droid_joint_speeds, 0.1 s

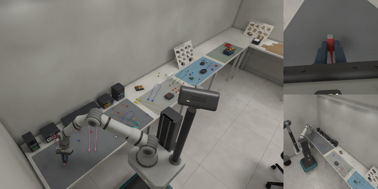R joints 53 57 83 34 48 -122, 503 -436 79, 31 29 -91, 69 -72 1, 15. Torso joints 585. Base. Camera 617 432 1419, -54 -52 -66, -72 69 6

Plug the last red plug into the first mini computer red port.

[0.15, -0.13, 0.11, 0.27, -0.40, 0.74, 1.00, 0.000, 0.000, 0.000, 0.00]
